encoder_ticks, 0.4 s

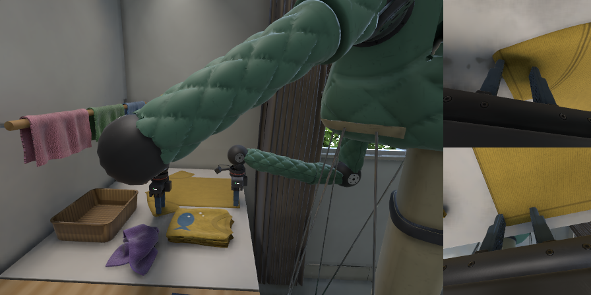R joints -1 5 -38 109 4 -104 8, 476 44 22, 0 0 -100, 52 -85 0, 40. L joints 42 46 -73 94 56 -73 80, 693 278 22, 0 0 -100, 52 -85 0, 42. Torso joints 935. Base. Camera 35 839 494, 53 -81 -25, -83 -56 3
2036,2110,1611,3287,2092,861,2138,40,2530,2572,1212,3118,2683,1212,2955,42,935,0,0,2048

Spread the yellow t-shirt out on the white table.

2035,2111,1611,3284,2092,865,2138,40,2528,2571,1211,3117,2681,1214,2956,42,935,0,0,2048
